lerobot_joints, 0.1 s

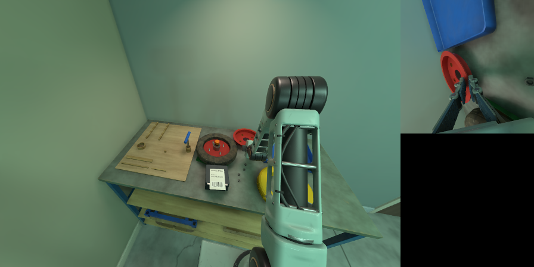R joints -3 44 -7 120 -4 -35 96, 655 -36 961, 78 -4 -62, -62 1 -78, 9. Torso joints 448. Base. Camera 4 151 1593, 74 14 -66, 19 -98 0
{"j1.pos": -2.6, "j2.pos": 43.6, "j3.pos": -6.9, "j4.pos": 119.8, "j5.pos": -4.2, "j6.pos": -34.7, "j7.pos": 96.1, "grip.pos": 7, "t1.pos": 448.2, "forward.pos": 0.0, "left.pos": 0.0, "turn_left.pos": 0.0}

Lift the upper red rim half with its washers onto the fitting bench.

{"j1.pos": -2.7, "j2.pos": 47.1, "j3.pos": -6.9, "j4.pos": 118.9, "j5.pos": -3.5, "j6.pos": -37.7, "j7.pos": 95.9, "grip.pos": 0, "t1.pos": 448.6, "forward.pos": 0.1, "left.pos": 0.0, "turn_left.pos": 0.0}
